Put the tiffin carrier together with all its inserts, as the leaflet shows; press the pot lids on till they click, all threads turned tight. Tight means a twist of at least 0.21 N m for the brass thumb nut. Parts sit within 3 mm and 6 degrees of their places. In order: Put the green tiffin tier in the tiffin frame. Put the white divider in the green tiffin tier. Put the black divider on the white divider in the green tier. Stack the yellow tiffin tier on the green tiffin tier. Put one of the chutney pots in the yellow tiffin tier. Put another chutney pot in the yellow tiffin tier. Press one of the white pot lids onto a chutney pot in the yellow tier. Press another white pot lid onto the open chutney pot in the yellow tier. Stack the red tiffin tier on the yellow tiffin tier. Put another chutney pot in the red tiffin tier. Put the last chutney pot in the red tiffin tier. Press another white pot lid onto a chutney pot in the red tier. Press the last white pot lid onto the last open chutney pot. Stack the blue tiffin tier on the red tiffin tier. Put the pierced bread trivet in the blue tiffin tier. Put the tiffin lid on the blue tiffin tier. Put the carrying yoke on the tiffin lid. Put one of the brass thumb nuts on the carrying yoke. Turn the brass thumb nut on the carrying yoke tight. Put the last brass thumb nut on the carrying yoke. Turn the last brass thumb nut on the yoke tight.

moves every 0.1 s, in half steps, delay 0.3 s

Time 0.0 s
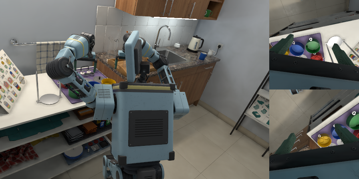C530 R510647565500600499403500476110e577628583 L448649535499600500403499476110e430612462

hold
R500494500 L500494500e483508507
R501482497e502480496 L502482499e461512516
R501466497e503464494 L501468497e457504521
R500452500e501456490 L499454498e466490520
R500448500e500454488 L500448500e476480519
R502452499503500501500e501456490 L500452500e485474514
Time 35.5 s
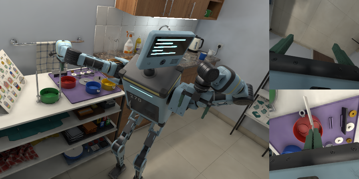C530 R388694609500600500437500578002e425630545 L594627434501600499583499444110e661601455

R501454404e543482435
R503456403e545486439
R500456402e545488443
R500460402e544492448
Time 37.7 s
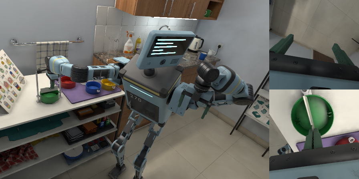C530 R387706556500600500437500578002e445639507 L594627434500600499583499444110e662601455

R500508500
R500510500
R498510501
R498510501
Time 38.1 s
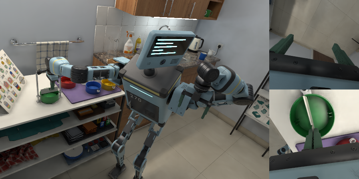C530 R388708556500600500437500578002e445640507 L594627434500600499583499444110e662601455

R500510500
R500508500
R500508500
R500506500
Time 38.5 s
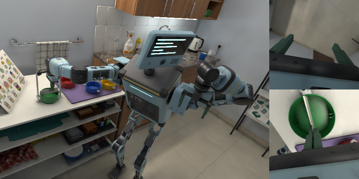C530 R387710557500600500437500578002e444641507 L594627434500600499583499444110e662601455

R500504500
hold
R502500499
R500502500
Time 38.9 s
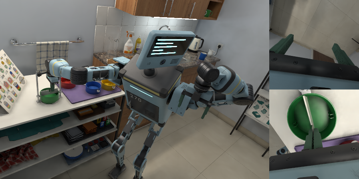C530 R387712557500600500437500578002e444642507 L594627434500600499583499444110e662601455

R498502501
R500502500
R502502499
R502504499
R500506500
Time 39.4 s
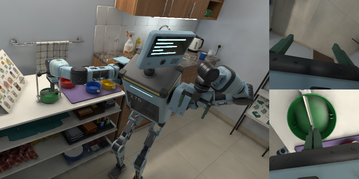C530 R387712557500600500437500578002e444642507 L594627434500600499583499444110e662601455

R500510500
R500514500
R500516500
R499518498
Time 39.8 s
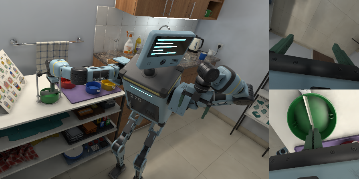C530 R388712557499600499438500578002e444642507 L594627434500600499583499444110e662601455

R499518498
R497500499500500500500
R497496499502500499500
hold
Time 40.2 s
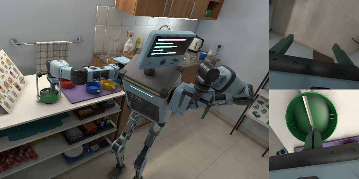C530 R388714557499600499438500578002e444643507 L594627434500600499583499444110e662601455

hold
hold
hold
hold
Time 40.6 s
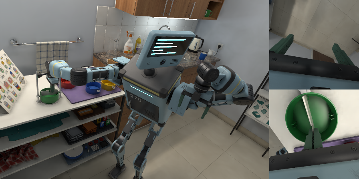C530 R387714557500600500438500578002e444644507 L594627434501600499583499444110e661601455

R499498498501500495500
R498496497504500491500
R497498499505500492500
R499500498501500497500
R499502498
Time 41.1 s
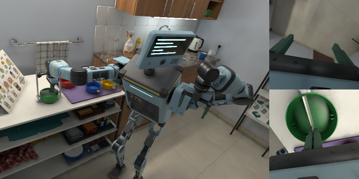C530 R387714556501600500438501578002e444644507 L594627434500600499583499444110e662601455

R501502497
R499502498
R498502501
hold
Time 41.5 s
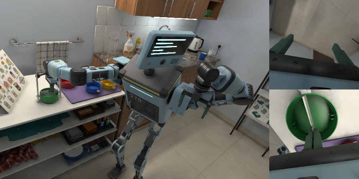C530 R387713556505600502438502578002e443645508 L594627434500600499583499444110e661601455

R501502497
R499502498
R498502501
R498502501
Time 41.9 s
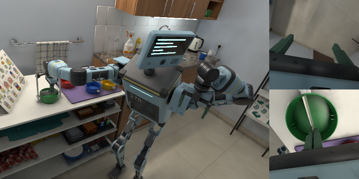C530 R387714556505600502438502578002e443645508 L594627434500600499583499444110e662601455

R500504500
R499506498
R499510498
R499512498
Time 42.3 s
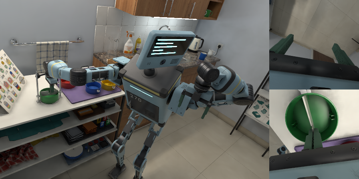C530 R387714556505600501438502578002e443645508 L594627434500600499583499444110e661601455

R500512500
R498512501
R498512501
R499512498
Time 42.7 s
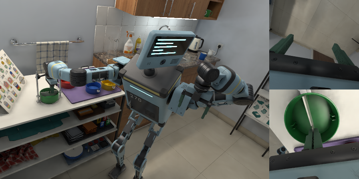C530 R387716556505600502438502578002e443646508 L594627434500600499583499444110e661601455

R499512498
hold
hold
R500500500500500500500
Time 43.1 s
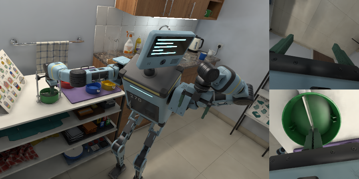C530 R387719556505600502438502578002e443648508 L594627434500600499583499444110e662601455

hold
hold
hold
R500500500500500500512
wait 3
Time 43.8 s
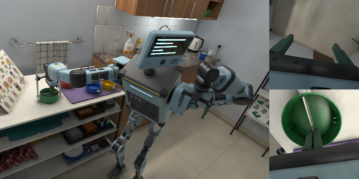C530 R387719556505600502438502578002e443648508 L594627434500600499583499444110e661601455

hold
hold
R500472500
R498442501
R500414500
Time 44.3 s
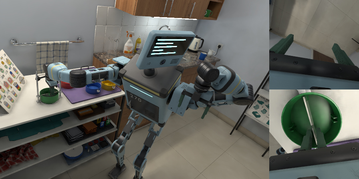C530 R387719556505600502438502578014e443648508 L594627434500600499583499444110e661601455

R500398500e506440503
R500390500
R499390503
R499396514500500500500
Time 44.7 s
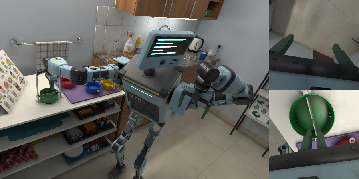C530 R387705556505600502438501578014e444643507 L594627434501600499583499444110e661601455

R496406533e493448527
R491442563498500501500e475458545
R489482592e459480557
R489516604e454498560
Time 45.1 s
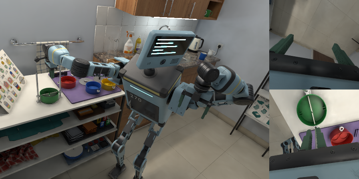C530 R387679559504600502438501578014e444627511 L594627433501600499583499444110e662601455

R488534602501500502500e456508559
R487538600
R489538599499500503504
R490542601
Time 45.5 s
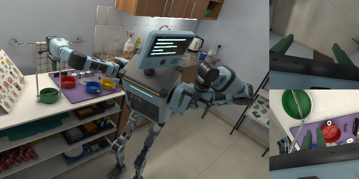C530 R385679578504600501438502578014e438625521 L594627434500600499583499444110e662601455

R488542602e463514580
R488540602499500503500
R488538602
R488540602
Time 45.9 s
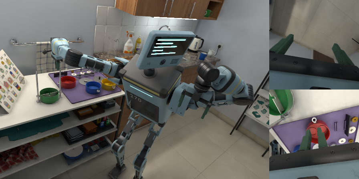C530 R383687600503600501438501578018e428628536 L594627434500600499583499444110e662601455

R489540599501500502500
R490540601
R489538599499500503500e497524604
R490540594
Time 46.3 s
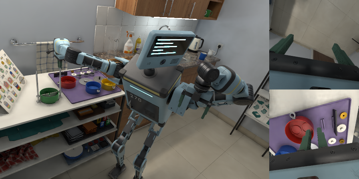C530 R381696622502600500438501578018e422633556 L594627434500600499583499444110e662601455

R490542578500500504503
R494544545
R495540512
R499524498
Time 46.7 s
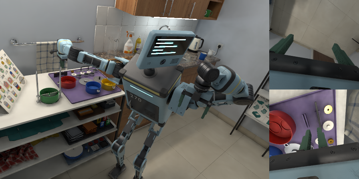C530 R379705644501600500437501578018e422639578 L594627434500600499583499444110e662601455

hold
R500500500
hold
hold
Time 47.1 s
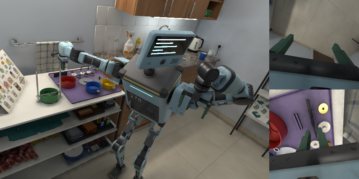C530 R379712647500600500438500578021e422644585 L594627434500600499583499444110e662601455

hold
R500518500
R500538500
R501542502
R501534502500498500500
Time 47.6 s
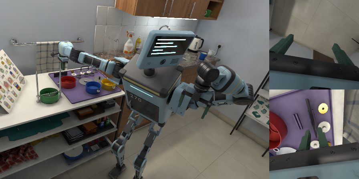C530 R378712647499600500438500578021e422644585 L594627434500600499583499444110e662601455

R501528502
R500522500
R499514498
R500504500
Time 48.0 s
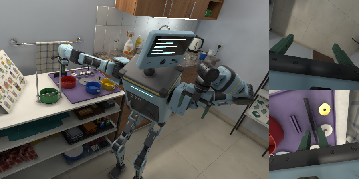C530 R379720647500600500437500578021e423648587 L594627434500600499583499444110e662601455

hold
R502500499500500500479
hold
hold
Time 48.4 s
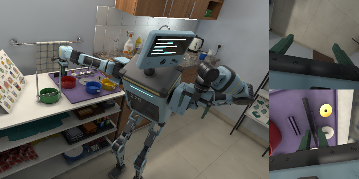C530 R379723647500600500437500578021e423648587 L594627434500600499583499444110e662601455

hold
hold
hold
R500470500e501482497 Le500502500
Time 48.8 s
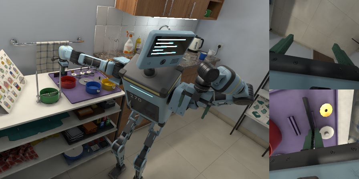C530 R379723647500600500437500578005e423648587 L594627434500600499583499444110e662601455

R500438496500498500500
R499422475500488500500
R500420453499478498500
R502434436499470498500
R502456429500464500500e498462429
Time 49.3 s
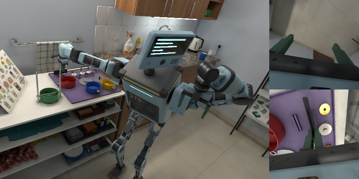C530 R379714647499600500436500577005e422645585 L594627434501600499583499444110e661601455

R502466425500462500500e504464424
R504468424502462499500e506468427
R504470424501462497500e510470431
R503468422499462498500
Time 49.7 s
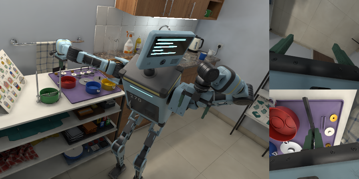C530 R379701632499600500419499559005e421637571 L594627434501600499583499444110e661601455

R502468425500464500500
R502468425500464500500
R504468424499462498500
R504468424499462498500e526472445
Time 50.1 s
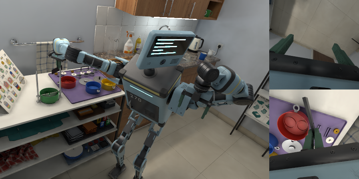C530 R379693613499600500405499530005e424629551 L594627434501600499583499444110e661601455

R502470425500462500500e526472450
R501468423500462500500e529476448
R502468425500464500500e530478452
R501468423499464498500e532478456
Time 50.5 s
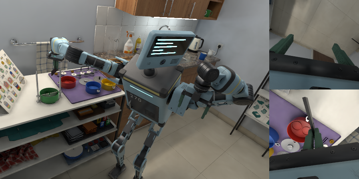C530 R379687599500600500400500505005e428624541 L594627434501600499583499444110e661601455

R502468425499462498500
R502468425500462500500
R504472424500462500500
R503478422500462500500
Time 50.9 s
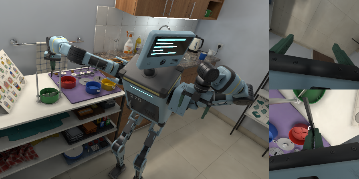C530 R379680582500600500403500477005e434619530 L594627434501600499583499444110e661601455

R502502425500464500500e529492467
R501530432499466498500
R501564455499478498500
R499594479500490500500
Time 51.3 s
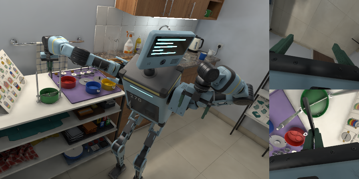C530 R380675565499600500414500450005e441617521 L594627434501600499583499444110e661601455

R500602493e488544488
R499594498e488536495
R500572500e487534498
R500552500e492526498
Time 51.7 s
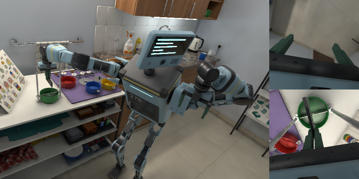C530 R380694557500600500422500438005e443624515 L594627434501600499583499444110e661601455

R500528500e496512500
R500506500e498502501
Re500500500
hold
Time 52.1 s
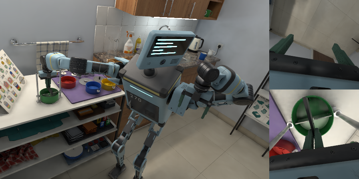C530 R380706557500600500422500438005e441629514 L594627434500600499583499444110e662601455

hold
R500504500
R502508499499498498500
R503510501
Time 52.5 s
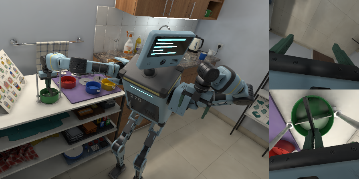C530 R380706557500600500422500438005e441629514 L594627434500600499583499444110e661601455

R501508502
R500508500
R500510500
R500510500
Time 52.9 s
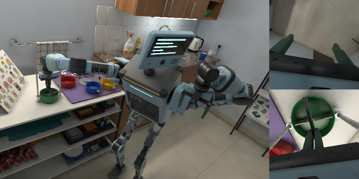C530 R380708557501600500422500437005e440630515 L594627434500600499583499444110e661601455

R500508500
R500508500
R500510500
R499512498
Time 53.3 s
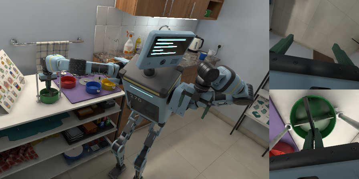C530 R380709557501600500422500437005e440631515 L594627434500600499583499444110e661601455

R498500501
hold
hold
R502500499
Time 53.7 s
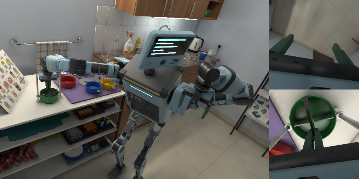C530 R380710557501600500422500437005e439632515 L594627434500600499583499444110e662601455

hold
hold
hold
R499498498
